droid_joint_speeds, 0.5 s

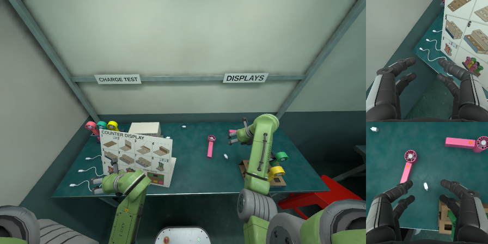R joints 21 -13 71 65 59 -130 117, 546 -323 184, 37 8 -93, 7 -100 -6, 56, tips 19 -36 147, 18 36 147, -18 36 147, -18 -36 147. L joints -17 -29 17 141 -5 -141 159, 322 338 211, 28 77 -58, 59 -61 -53, 45, tips 18 30 147, 18 -31 147, -18 -31 147, -18 31 147. Torso joints 722. Base. Camera 113 -2 772, 71 -1 -70, -2 -100 0

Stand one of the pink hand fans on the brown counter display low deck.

[-0.53, 0.76, -0.44, -0.85, -0.48, 0.21, 0.70, 0.55, 0.000, 0.000, 0.000, 0.000, 0.000, 0.000, 0.000, 0.000, 0.000, 0.000, 0.000, 0.000, 0.00, 0.00, 0.00, 0.00, 0.00, 0.00, 0.00, 0.65, 0.000, 0.000, 0.000, 0.000, 0.000, 0.000, 0.000, 0.000, 0.000, 0.000, 0.000, 0.000, 0.000, 0.000, 0.000, 0.000]
